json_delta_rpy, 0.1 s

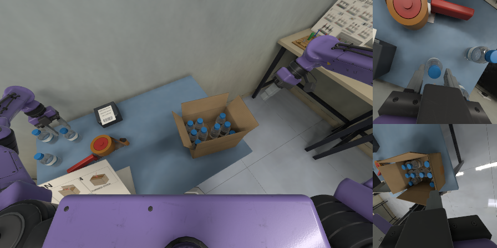R 520 -335 293, -13 46 -88, 24 -85 -48, 0. L 451 637 116, -19 -17 -97, -66 75 0, 49. Base. Head 0 60. Camera 117 0 756, 50 0 -87, 0 -100 0

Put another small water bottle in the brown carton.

{"left": {"position": {"x": 0.1, "y": 0.0, "z": -0.5}, "grip": 0.19}}
